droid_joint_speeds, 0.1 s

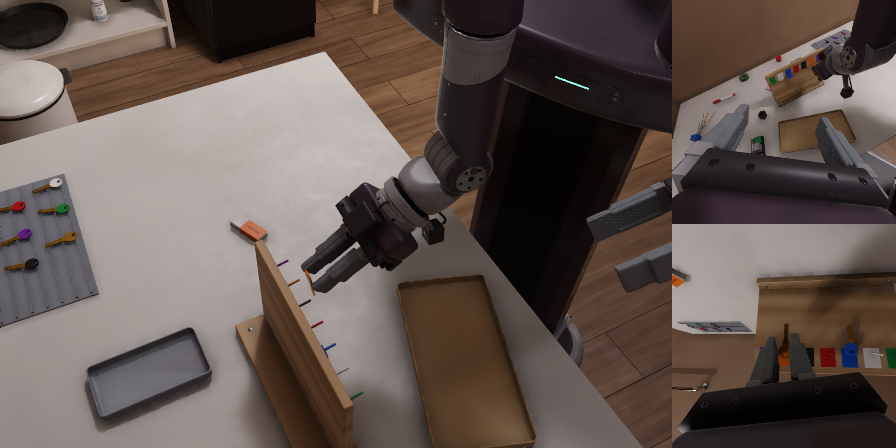R joints -41 40 58 80 74 -50 -15, 433 -81 136, 66 -40 -63, 40 90 -16, 19. L joints 55 19 44 129 -90 -61 139, 312 210 291, 65 -59 -47, -76 -53 -39, 94. Torso joints 837. Base. Camera 845 267 852, -52 -40 -76, -62 79 0

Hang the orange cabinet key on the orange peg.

[0.05, 0.02, -0.01, -0.03, -0.04, 0.01, -0.01, 0.85, 0.00, 0.00, 0.00, 0.00, 0.00, 0.00, 0.00, 0.00, 0.000, 0.000, 0.000, 0.00]
